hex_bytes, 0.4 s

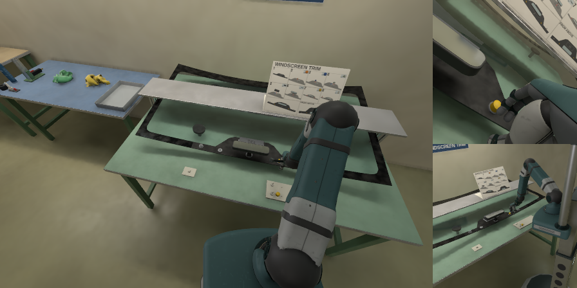R 370 838 544, -1 100 1, 43 0 90, 32, tips 15 23 124, 24 70 125, 6 70 125. Base. Camera 1750, 0 77 64, 100 0 0

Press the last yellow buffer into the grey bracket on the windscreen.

6E035798680B7DE853A67800800800800800800800800800800800800
